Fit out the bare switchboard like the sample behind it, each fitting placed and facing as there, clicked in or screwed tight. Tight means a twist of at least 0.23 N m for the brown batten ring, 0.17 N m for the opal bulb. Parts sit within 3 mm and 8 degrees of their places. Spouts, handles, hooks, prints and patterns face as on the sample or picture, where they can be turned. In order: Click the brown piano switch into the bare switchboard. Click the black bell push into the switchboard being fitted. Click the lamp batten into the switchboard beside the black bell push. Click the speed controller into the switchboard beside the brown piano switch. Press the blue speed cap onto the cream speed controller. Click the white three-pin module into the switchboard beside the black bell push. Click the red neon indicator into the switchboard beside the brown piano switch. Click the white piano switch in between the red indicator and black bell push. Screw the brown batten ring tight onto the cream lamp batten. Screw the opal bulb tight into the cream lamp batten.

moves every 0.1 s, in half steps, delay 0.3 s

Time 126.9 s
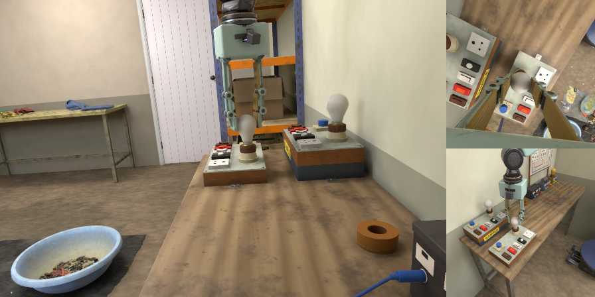C514 R511536459500600500402500482053e444393382

R501502502500554500500
hold
hold
hold
R500502500500498500510
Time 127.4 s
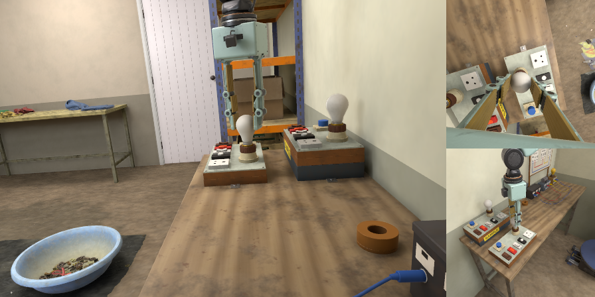C514 R511536459500600500413500550053e444393382

hold
hold
hold
R500498500500488500500
R501498502500456500500
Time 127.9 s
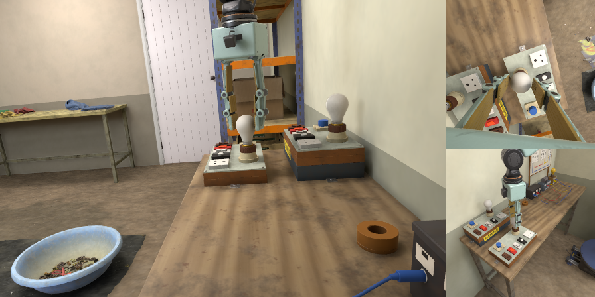C514 R511536459500600500414500550063e444393382

R500500500500428500500
R500500500500418500500
R500500500500418500500
R500500500500420500500
R500500500500418500500
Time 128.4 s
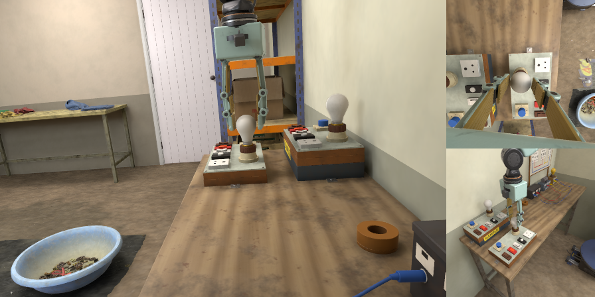C514 R511536459500600500401500515063e444393382

R500500500500418500500
R500500500500420500500
R500500500500420500500
R500500500500418500500
R500500500500418500500
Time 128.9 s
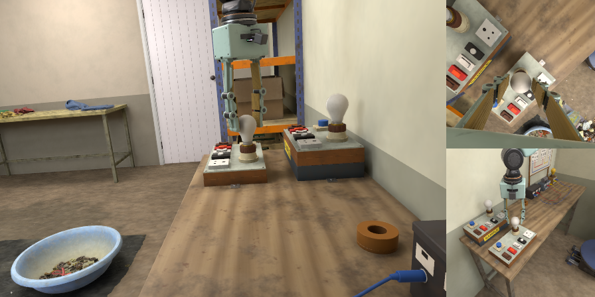C514 R511536459500600500419500441063e444393382

R500500500500420500500
R500500500500420500500
R500500500500418500500
R500502500500420500500
R500500500500420500500
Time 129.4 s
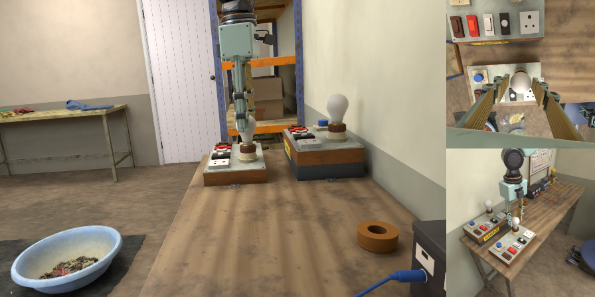C514 R511536459500600500483500402063e444393382

R500500500500418500500
R500500500500418500500
R500500500500418500500
R500500500500420500500
R500500500500420500500
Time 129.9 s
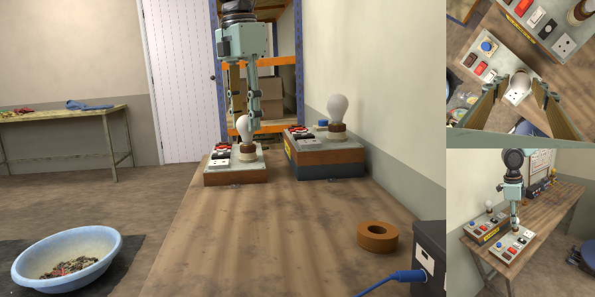C514 R511536459500600500556500417063e444393382

R500500500500420500500
R500500500500420500500
R500500500500418500500
R500500500500418500500
R500500500500418500500
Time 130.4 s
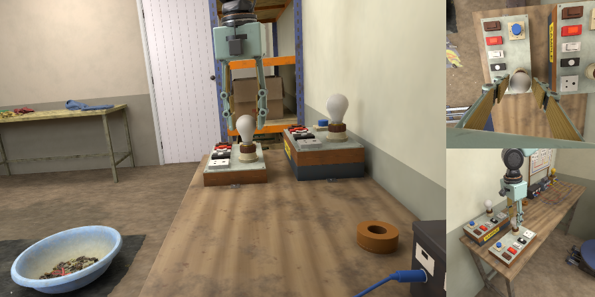C514 R511536459500600500598500479063e444393382

R500500500500420500500
R500500500500420500500
R500500500500418500500
R500500500500418500500
R500500500500420500500
